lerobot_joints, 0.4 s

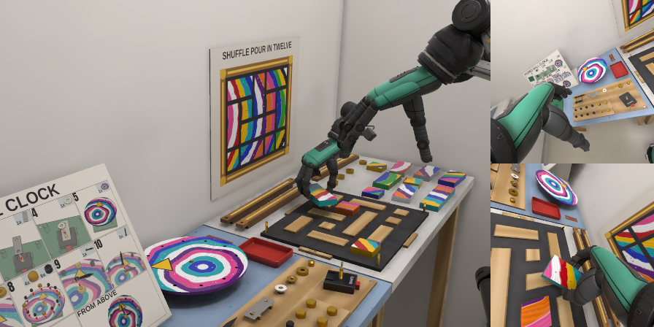R joints 112 55 -124 102 86 -31 15, 544 -182 66, -1 0 -100, 81 58 -1, 45, tips 14 16 124, 23 76 125, 6 76 125, -10 42 56, -22 42 51. L joints 41 79 8 132 85 -101 40, 377 309 336, 0 0 -100, -100 0 0, 96, tips 15 12 123, 21 -106 124, 4 -106 125, -13 -107 122, -28 -104 102. Torso joints 251. Base. Camera 364 1119 574, 26 -91 -32, -96 -28 1
{"right_j1.pos": 112.4, "right_j2.pos": 54.8, "right_j3.pos": -124.1, "right_j4.pos": 102.4, "right_j5.pos": 85.6, "right_j6.pos": -31.4, "right_j7.pos": 14.9, "right_grip.pos": 47, "right_thumb_x.pos": 14.4, "right_thumb_y.pos": 16.2, "right_thumb_z.pos": 124.1, "right_index_x.pos": 23.3, "right_index_y.pos": 76.4, "right_index_z.pos": 125.3, "right_middle_x.pos": 5.9, "right_middle_y.pos": 76.5, "right_middle_z.pos": 125.3, "right_ring_x.pos": -10.4, "right_ring_y.pos": 41.9, "right_ring_z.pos": 56.3, "right_little_x.pos": -21.9, "right_little_y.pos": 41.6, "right_little_z.pos": 51.1, "left_j1.pos": 40.8, "left_j2.pos": 78.9, "left_j3.pos": 8.1, "left_j4.pos": 131.7, "left_j5.pos": 85.0, "left_j6.pos": -101.3, "left_j7.pos": 40.0, "left_grip.pos": 100, "left_thumb_x.pos": 15.0, "left_thumb_y.pos": 12.0, "left_thumb_z.pos": 123.1, "left_index_x.pos": 21.1, "left_index_y.pos": -105.7, "left_index_z.pos": 124.2, "left_middle_x.pos": 4.0, "left_middle_y.pos": -106.2, "left_middle_z.pos": 125.3, "left_ring_x.pos": -12.5, "left_ring_y.pos": -106.9, "left_ring_z.pos": 121.5, "left_little_x.pos": -28.2, "left_little_y.pos": -104.4, "left_little_z.pos": 102.2, "t1.pos": 251.1, "forward.pos": 0.0, "left.pos": 0.0, "turn_left.pos": 0.0}

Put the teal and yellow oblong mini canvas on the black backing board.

{"right_j1.pos": 104.2, "right_j2.pos": 42.5, "right_j3.pos": -113.6, "right_j4.pos": 103.6, "right_j5.pos": 53.7, "right_j6.pos": -54.0, "right_j7.pos": 73.0, "right_grip.pos": 32, "right_thumb_x.pos": 15.0, "right_thumb_y.pos": 31.1, "right_thumb_z.pos": 121.5, "right_index_x.pos": 22.7, "right_index_y.pos": 69.0, "right_index_z.pos": 124.4, "right_middle_x.pos": 5.7, "right_middle_y.pos": 69.0, "right_middle_z.pos": 123.5, "right_ring_x.pos": -10.6, "right_ring_y.pos": 42.1, "right_ring_z.pos": 56.2, "right_little_x.pos": -21.2, "right_little_y.pos": 40.8, "right_little_z.pos": 51.5, "left_j1.pos": 40.4, "left_j2.pos": 78.7, "left_j3.pos": 8.5, "left_j4.pos": 131.6, "left_j5.pos": 84.9, "left_j6.pos": -101.4, "left_j7.pos": 39.9, "left_grip.pos": 100, "left_thumb_x.pos": 15.0, "left_thumb_y.pos": 12.0, "left_thumb_z.pos": 123.1, "left_index_x.pos": 21.1, "left_index_y.pos": -105.7, "left_index_z.pos": 124.2, "left_middle_x.pos": 4.0, "left_middle_y.pos": -106.2, "left_middle_z.pos": 125.3, "left_ring_x.pos": -12.6, "left_ring_y.pos": -106.9, "left_ring_z.pos": 121.5, "left_little_x.pos": -28.2, "left_little_y.pos": -104.4, "left_little_z.pos": 102.2, "t1.pos": 251.2, "forward.pos": 0.0, "left.pos": 0.0, "turn_left.pos": 0.0}
